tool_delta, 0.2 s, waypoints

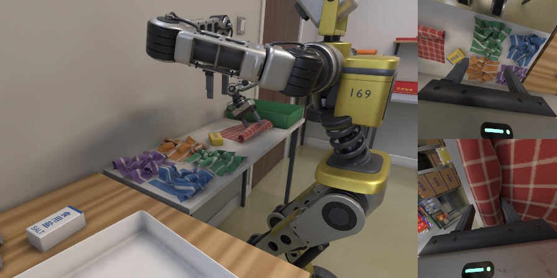R 225 377 1171, 52 77 -36, -63 63 45, 58. L 31 161 868, 0 100 0, -58 0 -82, 79. Base. Camera 413, 0 35 94, 100 -1 0

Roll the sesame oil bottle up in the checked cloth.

R499496502495501500513 L500500500500501500500 B499500500
